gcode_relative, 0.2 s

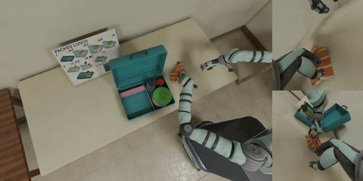R 625 18 902, 0 0 -100, 50 87 0, 28, tips 13 19 105, 18 59 106, 4 59 105. L 656 185 817, 3 -2 -100, -85 53 -4, 20, tips 12 -23 104, 18 -56 105, 3 -55 106. Base. Camera 434 729 1823, 27 -18 -95, -44 -90 5

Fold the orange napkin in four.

T1 G91 G1 X0.0 Y0.0 Z0.0 A0.0 B0.0 C0.0 S27.7
T2 G91 G1 X-1.0 Y0.0 Z-16.8 A0.3 B0.4 C-1.5 S20.4
